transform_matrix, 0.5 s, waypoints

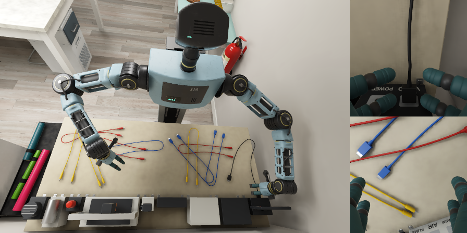R 363 -340 100, 0 0 -100, 43 90 0, 112, tips 19 -66 131, 19 66 131, -19 66 131, -19 -66 131. L 495 490 41, 3 0 -100, 0 100 0, 29, tips 19 23 109, 19 -22 109, -19 -23 109, -19 23 109. Base. Camera 541 -111 984, -46 11 -88, -1 99 13
right matrix: -0.903 0.429 0.003 0.363 0.429 0.903 -0.001 -0.340 -0.003 0.000 -1.000 0.100; gripper: 0.112; thumb: 0.019 -0.066 0.131; index: 0.019 0.066 0.131; middle: -0.019 0.066 0.131; ring: -0.019 -0.066 0.131
left matrix: -0.999 0.002 0.034 0.495 0.002 1.000 -0.001 0.490 -0.034 -0.001 -0.999 0.041; gripper: 0.029; thumb: 0.019 0.023 0.109; index: 0.019 -0.022 0.109; middle: -0.019 -0.023 0.109; ring: -0.019 0.023 0.109
base: 0.000 0.000 0.000

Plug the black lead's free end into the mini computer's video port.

right matrix: -0.903 0.429 0.005 0.362 0.429 0.903 -0.001 -0.340 -0.005 0.001 -1.000 0.101
left matrix: -0.952 0.307 0.012 0.439 0.307 0.952 -0.005 0.403 -0.012 -0.001 -1.000 0.082; gripper: 0.030; index: 0.019 -0.024 0.109; middle: -0.019 -0.024 0.110
base: 0.000 0.000 0.001
